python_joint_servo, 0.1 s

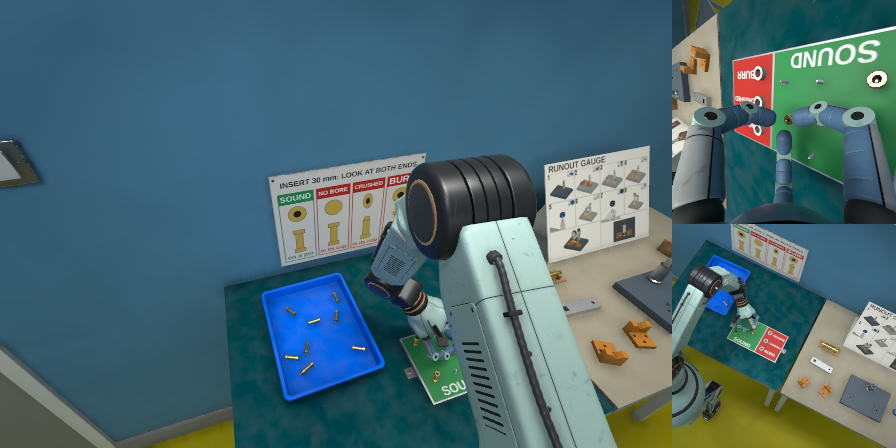R joints 6 42 106 -47 58 -24, 364 -204 50, -37 -59 -71, 42 58 -70, 20, tips 0 -18 133, 16 9 133, -15 9 133. Torso joints 271. Base. Camera 55 184 732, 74 -24 -63, -31 -95 0
arm.servo_j([0.112, 0.725, 1.848, -0.817, 1.009, -0.419])
arm.gripper.move(0.020)
arm.move_thumb(0.000, -0.018, 0.133)
arm.move_index(0.016, 0.009, 0.133)
arm.move_middle(-0.015, 0.009, 0.133)
torso.move(0.271)
base.move(0.000, 0.000, 0.000)

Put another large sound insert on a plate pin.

arm.servo_j([0.099, 0.676, 1.847, -0.745, 0.996, -0.258])
arm.move_thumb(0.000, -0.017, 0.132)
arm.move_middle(-0.016, 0.009, 0.133)
